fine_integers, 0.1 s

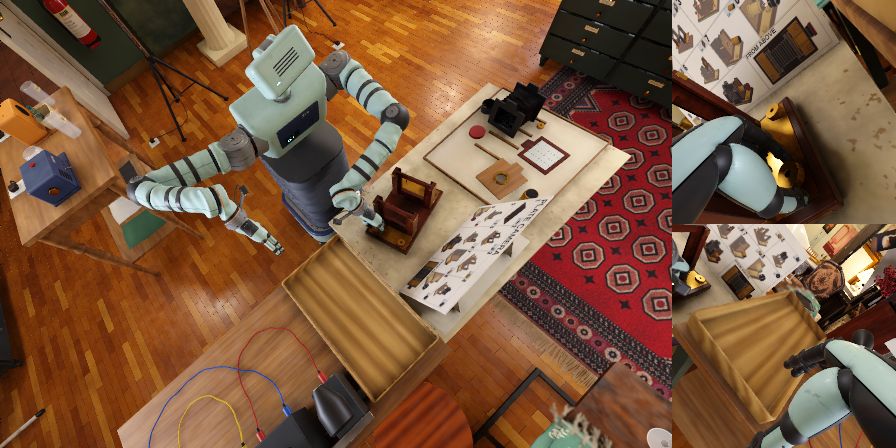R 458 -342 254, 0 0 -100, 99 17 0, 81, tips 13 -10 103, 18 89 104, 3 90 105. L 574 -43 40, 0 0 -100, -90 -44 0, 16, tips 11 -20 105, 15 -59 106, 6 -38 58. Base. Camera 936 -271 1037, -43 12 -89, 63 75 -20
45831,-34209,25382,20204,24045,9,8060,1261,-1034,10330,1781,8899,10427,340,8963,10528,57366,-4287,3984,-26594,16681,-24,1568,1056,-2001,10475,1528,-5902,10551,580,-3757,5797,0,0,0

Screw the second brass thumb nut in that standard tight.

45842,-34190,25378,20202,24043,16,8060,1258,-1031,10331,1785,8896,10429,337,8961,10529,57368,-4290,3986,-26594,16683,-25,733,1423,-2726,10318,1320,-5129,10445,576,-3765,5735,-19,-27,-1
